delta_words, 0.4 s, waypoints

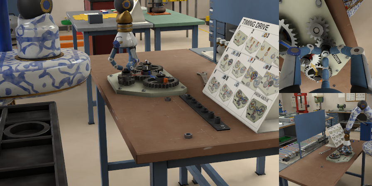R -62 389 1664, 0 100 0, -65 0 76, 26, tips 0 -21 133, 19 10 133, -18 10 132. Base. Camera 452, -1 28 96, 100 3 0

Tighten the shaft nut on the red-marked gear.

R right 0 ccw 48 close 6t500504500i496498500m503498500 B500500500
